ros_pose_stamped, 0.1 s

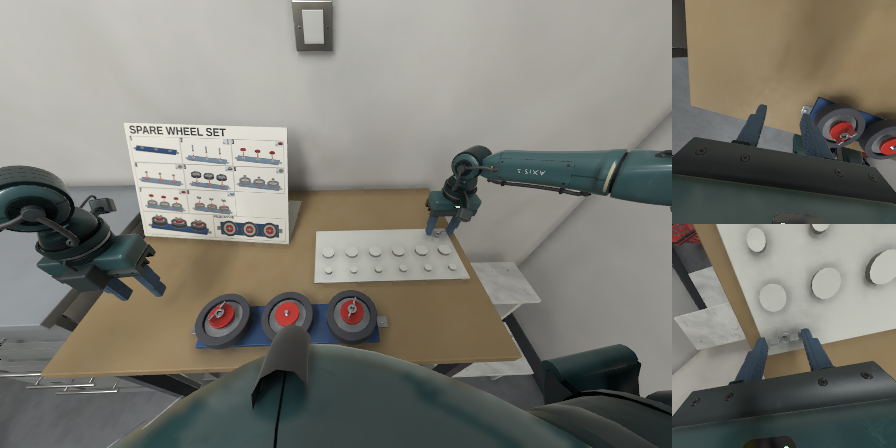R 486 -372 30, 1 0 -100, 16 99 0, 48. L 368 296 115, 0 0 -100, -4 -100 0, 47. Base. Head -10 45. Camera 110 -14 482, 70 -12 -70, -17 -99 0
right_pose: {position: {x: 0.4861, y: -0.3723, z: 0.0301}, orientation: {x: 0.080, y: 0.997, z: 0.002, w: 0.003}}
right_gripper: {position: 0.0477}
left_pose: {position: {x: 0.3676, y: 0.2961, z: 0.1147}, orientation: {x: 1.000, y: -0.022, z: -0.002, w: 0.001}}
left_gripper: {position: 0.0474}
base: {forward: 0.0000, left: 0.0000, turn_left: 0.000}
head: {pan: -0.172, tilt: 0.781}

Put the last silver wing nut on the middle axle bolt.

right_pose: {position: {x: 0.4860, y: -0.3723, z: 0.0302}, orientation: {x: 0.080, y: 0.997, z: 0.002, w: 0.003}}
right_gripper: {position: 0.0077}
base: {forward: -0.0001, left: 0.0000, turn_left: 0.000}
